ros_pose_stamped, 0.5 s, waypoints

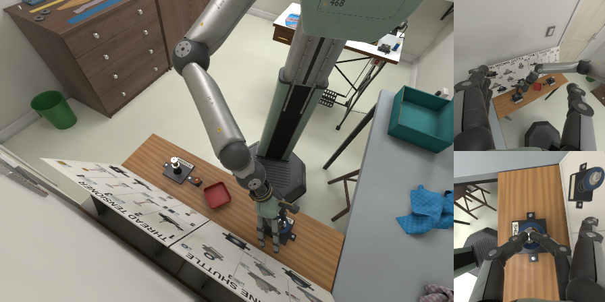R 587 -77 84, 16 55 -82, 94 -34 -5, 0, tips 0 -10 145, 23 92 138, 0 7 146, -23 92 137. L 432 37 636, 52 -69 -50, -78 -63 5, 126, tips 0 76 145, 23 -74 147, 0 -74 147, -23 -74 147. Base. Camera 810 -239 756, -55 -6 -83, -17 98 4
right_pose: {position: {x: 0.5871, y: -0.0770, z: 0.0842}, orientation: {x: -0.785, y: -0.543, z: -0.231, w: 0.189}}
right_gripper: {position: 0.0000}
right_thumb: {thumb_x: 0.0000, thumb_y: -0.0104, thumb_z: 0.1451}
right_index: {index_x: 0.0230, index_y: 0.0915, index_z: 0.1382}
right_middle: {middle_x: 0.0000, middle_y: 0.0072, middle_z: 0.1455}
right_ring: {ring_x: -0.0230, ring_y: 0.0916, ring_z: 0.1373}
left_pose: {position: {x: 0.4318, y: 0.0374, z: 0.6365}, orientation: {x: 0.785, y: -0.364, z: 0.443, w: 0.235}}
left_gripper: {position: 0.1261}
left_thumb: {thumb_x: 0.0000, thumb_y: 0.0757, thumb_z: 0.1449}
left_index: {index_x: 0.0230, index_y: -0.0741, index_z: 0.1465}
left_middle: {middle_x: 0.0000, middle_y: -0.0741, middle_z: 0.1465}
left_ring: {ring_x: -0.0230, ring_y: -0.0741, ring_z: 0.1465}
base: {forward: 0.0000, left: 0.0000, turn_left: 0.000}

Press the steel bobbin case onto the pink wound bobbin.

right_pose: {position: {x: 0.5876, y: -0.0760, z: 0.0794}, orientation: {x: -0.785, y: -0.543, z: -0.231, w: 0.189}}
right_thumb: {thumb_x: 0.0000, thumb_y: -0.0065, thumb_z: 0.1438}
right_index: {index_x: 0.0230, index_y: 0.0961, index_z: 0.1342}
right_middle: {middle_x: 0.0000, middle_y: 0.0038, middle_z: 0.1445}
right_ring: {ring_x: -0.0230, ring_y: 0.0916, ring_z: 0.1372}
left_pose: {position: {x: 0.4319, y: 0.0372, z: 0.6364}, orientation: {x: 0.785, y: -0.364, z: 0.443, w: 0.234}}
base: {forward: 0.0001, left: -0.0002, turn_left: 0.000}
